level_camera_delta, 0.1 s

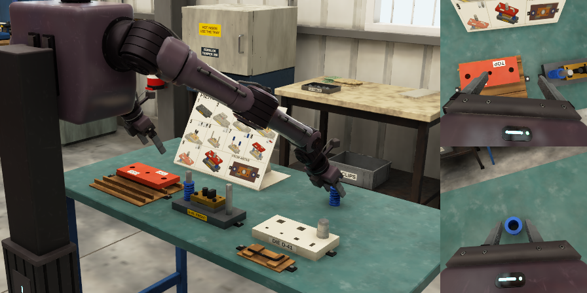R 368 675 1624, 51 77 38, 59 0 -81, 50. L -220 555 1720, 41 86 29, 58 0 -82, 110. Base. Camera 724, 0 31 95, 100 0 0

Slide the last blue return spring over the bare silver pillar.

R500499500500500500460 L500500500 B500500500
